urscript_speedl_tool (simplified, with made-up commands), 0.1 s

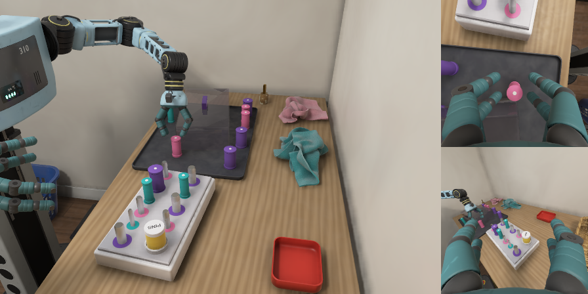R -317 359 496, 78 26 57, 54 17 -82, 112, tips 19 -66 131, 19 66 131, -19 66 131, -19 -66 131. L -156 576 1012, -3 93 -38, -100 0 9, 43, tips 19 30 131, 19 -30 131, -19 -30 131, -19 30 131. Base. Camera 682, 0 53 85, 100 1 0

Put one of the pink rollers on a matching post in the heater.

right: speedl(in_tool([0.000, 0.000, 0.000, 0.00, 0.00, 0.00]), a=5)
right: rq_move(0)
right: set_thumb([0.000, 0.000, 0.000])
right: set_index([0.000, 0.000, 0.000])
right: set_middle([0.000, 0.000, 0.000])
right: set_ring([0.000, 0.000, 0.000])
left: speedl(in_tool([-0.013, 0.000, 0.024, 0.00, 0.00, 0.00]), a=5)
left: rq_move(156)
left: set_thumb([0.000, 0.000, 0.000])
left: set_index([0.000, 0.000, 0.000])
left: set_middle([0.000, 0.000, 0.000])
left: set_ring([0.000, 0.000, 0.000])
set_base([0.000, 0.000, 0.00])
